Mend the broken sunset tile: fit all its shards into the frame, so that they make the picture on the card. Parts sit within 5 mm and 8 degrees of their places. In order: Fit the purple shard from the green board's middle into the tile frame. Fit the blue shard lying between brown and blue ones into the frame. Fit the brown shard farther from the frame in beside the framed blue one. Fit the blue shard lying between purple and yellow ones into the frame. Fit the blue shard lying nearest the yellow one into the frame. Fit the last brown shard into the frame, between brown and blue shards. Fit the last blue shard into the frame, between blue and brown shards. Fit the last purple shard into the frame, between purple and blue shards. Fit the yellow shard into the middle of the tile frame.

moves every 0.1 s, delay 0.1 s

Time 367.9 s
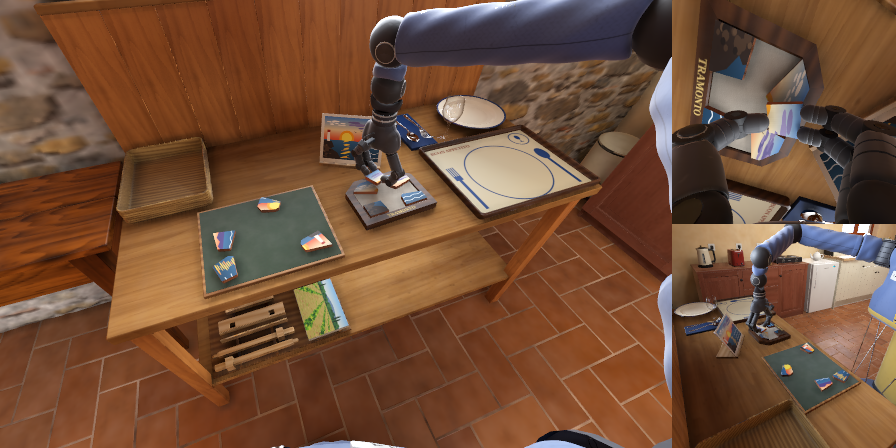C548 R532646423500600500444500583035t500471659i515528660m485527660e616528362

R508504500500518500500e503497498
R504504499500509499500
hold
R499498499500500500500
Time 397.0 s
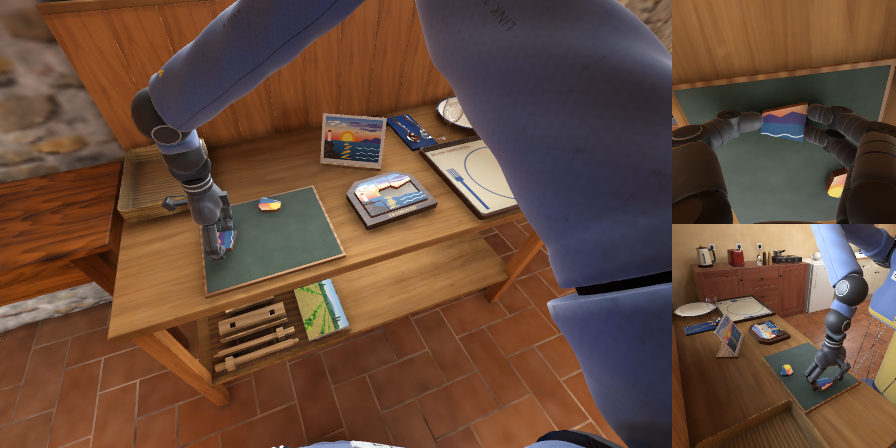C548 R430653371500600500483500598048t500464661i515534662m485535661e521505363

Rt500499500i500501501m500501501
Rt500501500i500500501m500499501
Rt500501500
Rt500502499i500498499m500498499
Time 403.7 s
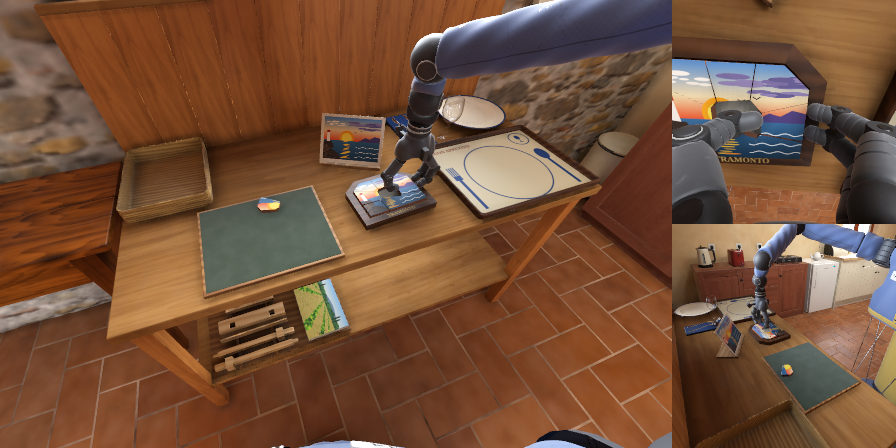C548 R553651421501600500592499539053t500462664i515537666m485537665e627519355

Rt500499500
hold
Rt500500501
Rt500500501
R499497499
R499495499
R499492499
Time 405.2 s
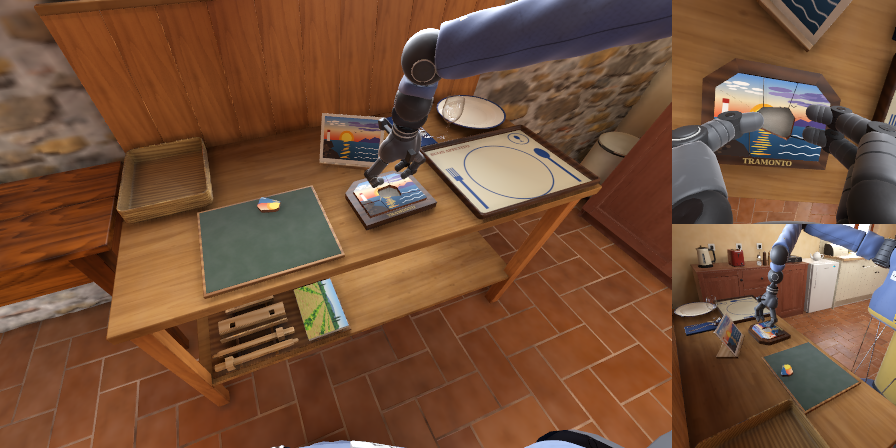C548 R534640417496594534585485550048t500464662i515535662m485534662e627512352

R441490487521486502500t500499499i500500498e483503511
R441493487515486502500t500501500e475505515
R441496488509486500500t500500498e469503517
R441498489504487499500t500500498e464502518
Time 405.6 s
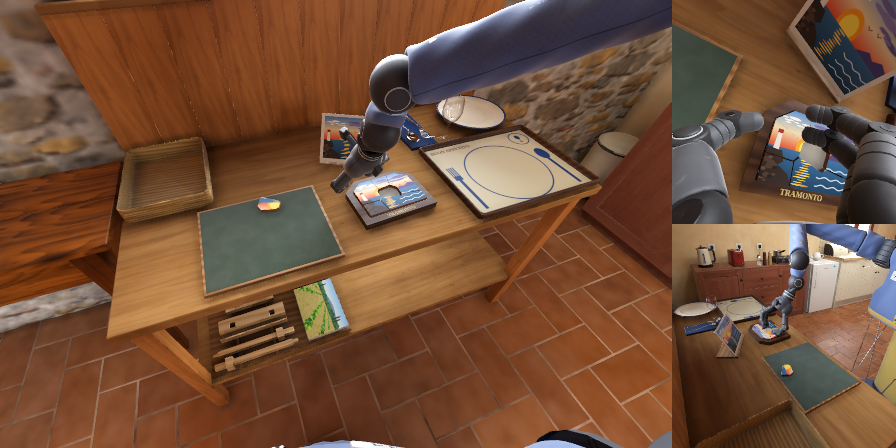C548 R508637413486583553573473562047t500464660i515534660m485534661e615511359

R441500489500487498500e461501517
R441502490495486496500
R441504490490486493500
R442506491485487491500
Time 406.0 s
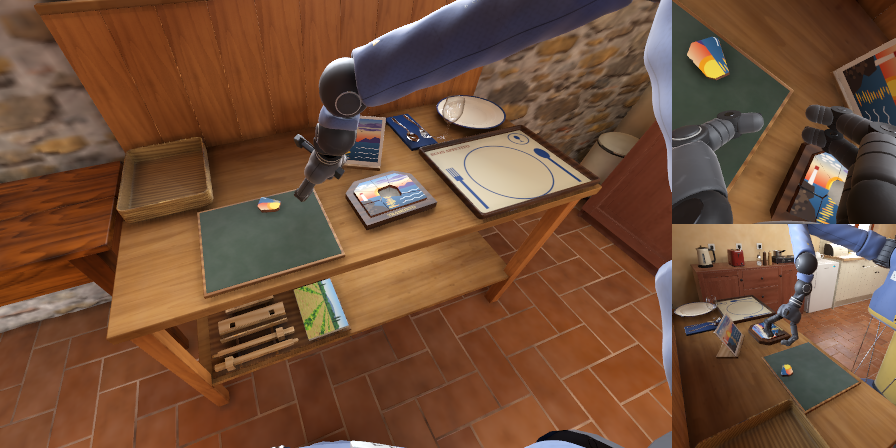C548 R482639408481588544557474578048t500464659i515535660m485534661e593510366

R443508492482487489500
R447510493480488488500e432513514
R453511494480489488500
R462511495483491489500
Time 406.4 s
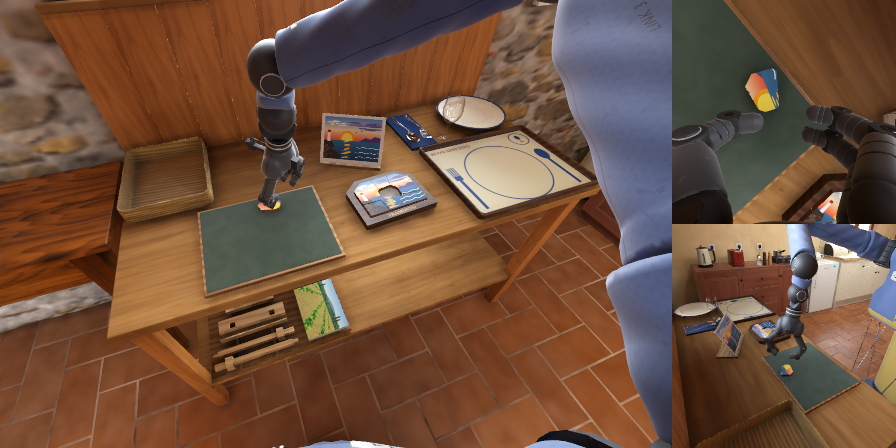C548 R462643405491598517540488591048t500464659i515535660m485534661e571512371

R474509495488494492500
R485507496492497495500
R494503498
hold
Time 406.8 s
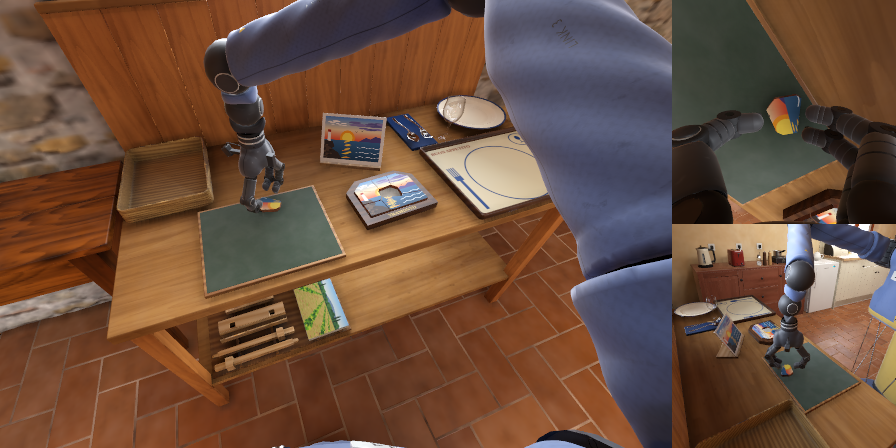C548 R453647403501600500532500595048t500464659i515535660m485534661e548517372

hold
hold
R499503500
R499507500
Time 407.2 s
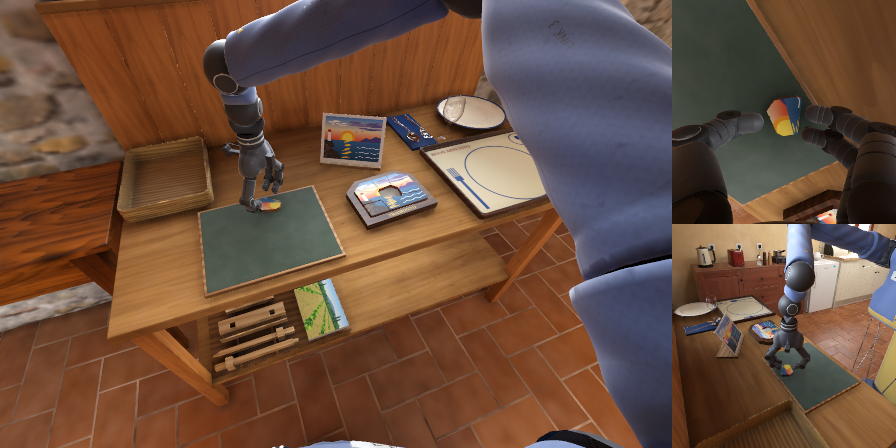C548 R453648403500600500532500595048t500464659i515535660m485534661e548517372

R499510500
R500509499
R500507499
R500504499
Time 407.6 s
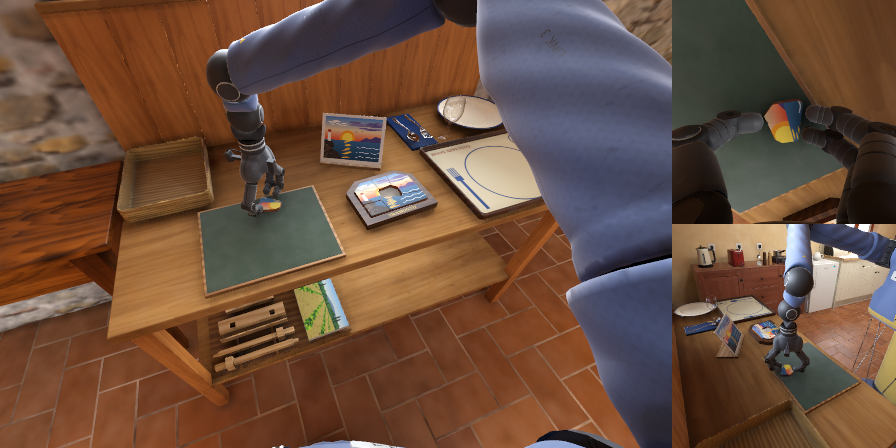C548 R453652403500600500532500595048t500464659i515535660m485534661e547520373

hold
hold
Rt500504500i500496500m500497500
Rt500505500i500495500m500496500
Rt500504500m500495500
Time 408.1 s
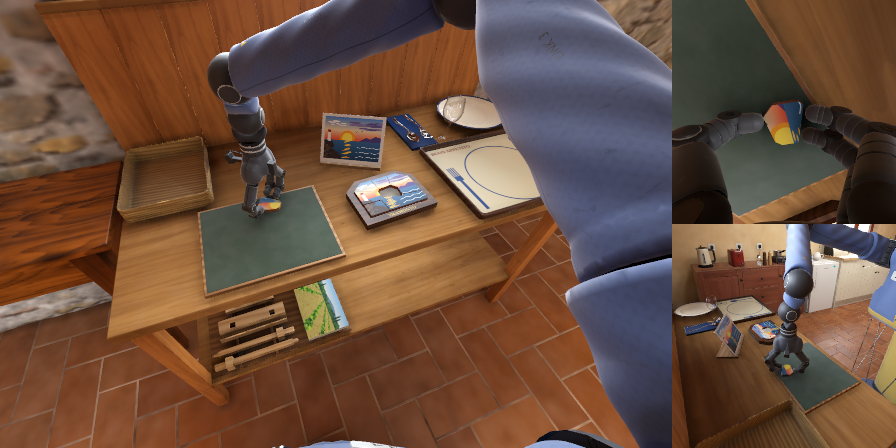C548 R453653403500600500532500595043t500466659i515532660m485532661e547521373

Ri500495500m500494500
Ri500499500m500499500
Rt500503499i500498499m500498499
Rt500505498
Ri500497498m500497498
Rt500506498
Ri500496498m500496498
Rt500506498
hold
R499497499t500507497i500494498m500494498
R499495499
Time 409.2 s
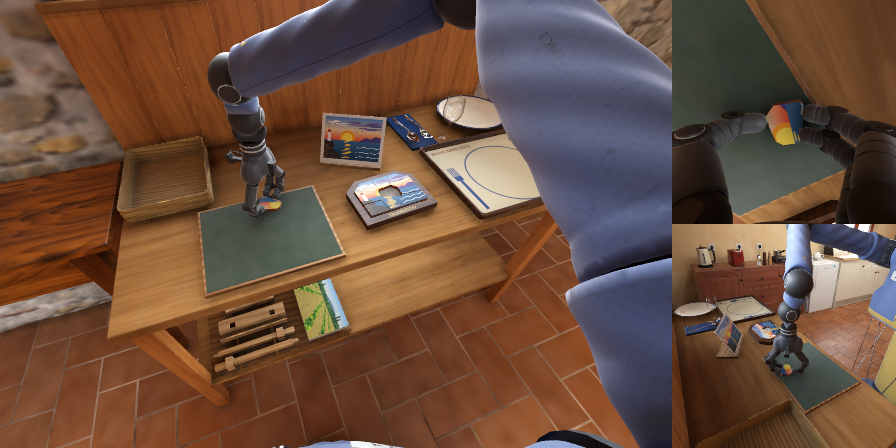C548 R453653403500600500532500595040t500468659i515530660m485530660e547520373

R499491499
R500488499
R504486500500504500500
R510485501500510500500
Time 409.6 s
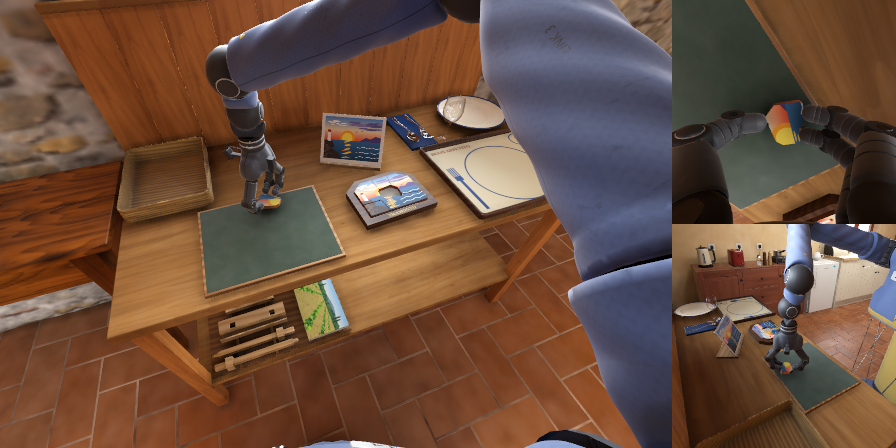C548 R453649403500600500533500594040t500468659i515530660m485530660e548518372

R521487502500519500500
R532490504500527500500
R542492505500536500500
R548493506499542500500
